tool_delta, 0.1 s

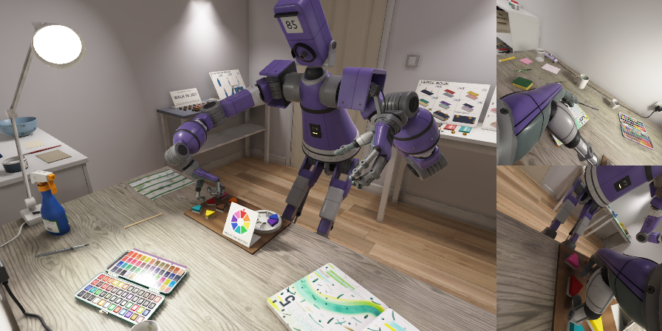R -148 564 950, 10 96 -28, 95 0 33, 25, tips 16 19 107, 16 74 108, 6 43 74, -10 40 66. L 244 285 651, -78 62 6, -7 -18 98, 96, tips 15 12 123, 21 -106 124, 4 -106 125, -13 -107 122. Base. Camera 1342, 0 40 92, 100 1 0

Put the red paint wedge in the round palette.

R505498512500500500489t501510500i501490500m500500500r500500500 L500500500
